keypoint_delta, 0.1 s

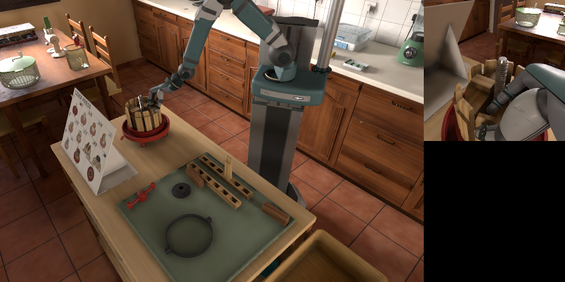R -287 719 1131, -33 81 -48, -79 4 61, 12, tips 15 26 124, 15 63 126, 6 44 71. Base. Camera 1715, -1 63 78, 100 2 0

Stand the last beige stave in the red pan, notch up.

R500500500496500503503500497t500504500i500501500m500500502 B500500500
